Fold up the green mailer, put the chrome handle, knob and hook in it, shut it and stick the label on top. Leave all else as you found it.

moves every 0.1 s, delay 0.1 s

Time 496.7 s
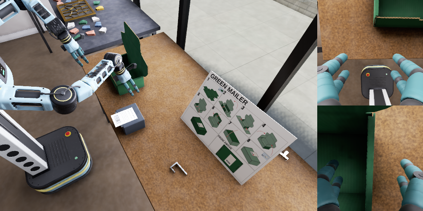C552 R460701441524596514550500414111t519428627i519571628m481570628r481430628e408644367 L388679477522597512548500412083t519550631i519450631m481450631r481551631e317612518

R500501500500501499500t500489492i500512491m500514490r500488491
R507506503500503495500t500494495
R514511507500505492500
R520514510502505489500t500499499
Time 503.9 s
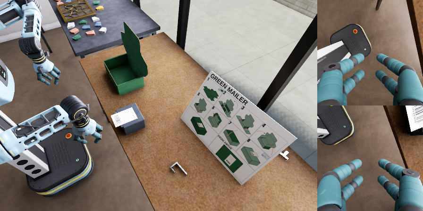C552 R430681345495600505600505508030t519477631i519523631m481523631r481478631e377615291 L360681431500600500600500508022t519519632i519481631m481481631r481519631e334612502

B505468512
B505465513
B505461514
B506458515
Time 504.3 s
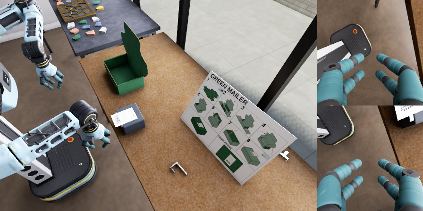C552 R440681339495600505599505511030t519477631i519523631m481523631r481478631e389615284 L367681423500600500599500511022t519519632i519481631m481481631r481519631e339612493

B507454516
B507451517
B508448518
B508446520
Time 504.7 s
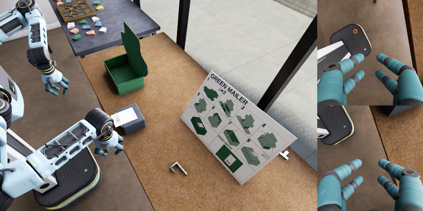C552 R455681331495600504599505516030t519477631i519523631m481523631r481478631e406615273 L378681411500600500599500516022t519519632i519481631m481481631r481519631e347612480

B509443521
B509440521
B509438522
B509437523
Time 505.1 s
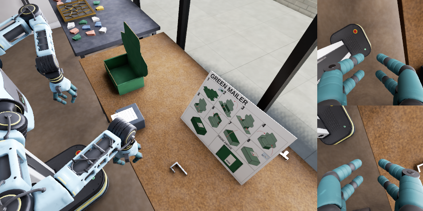C552 R474681322494600504598505521030t519477631i519523631m481523631r481478631e429615261 L392681398500600500598500522022t519519632i519481631m481481631r481519631e358612464

B510435523
B510434523
B511432524
B511431525
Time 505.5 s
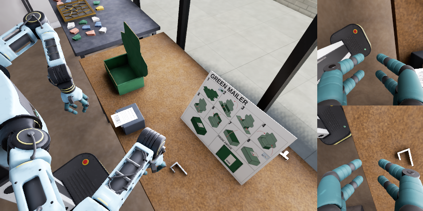C552 R496681313494600504596505528030t519477631i519523631m481523631r481478631e456615249 L410681383500600500596500528022t519519632i519481631m481481631r481519631e371612447

B511431525
B510431525
R498499500 B510430525
B511429525
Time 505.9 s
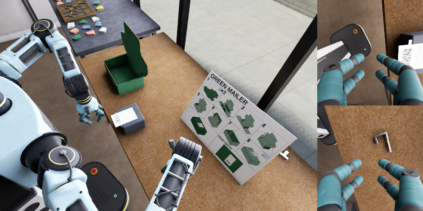C552 R521681305494600503594505535030t519477631i519523631m481523631r481478631e485615239 L430681369499600500594500535022t519519632i519481631m481481631r481519631e386612430

B511430525
B511431525
B510432525
B510432524
